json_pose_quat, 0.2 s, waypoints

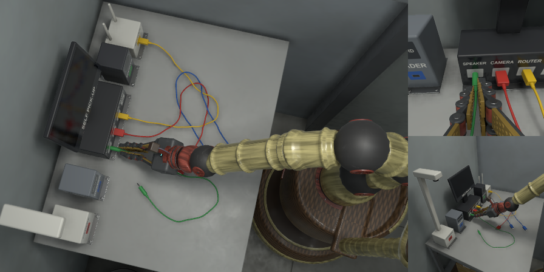R 677 153 56, 82 8 -56, 11 -99 1, 6. Camera 393 317 1491, 6 -19 -98, -94 -33 0
{"arm": {"position": [0.677, 0.153, 0.056], "rotation": [0.023, -0.882, -0.048, -0.468], "gripper": 0.006}}

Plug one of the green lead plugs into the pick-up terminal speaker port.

{"arm": {"position": [0.678, 0.153, 0.056], "rotation": [0.023, -0.882, -0.048, -0.467], "gripper": 0.008}}
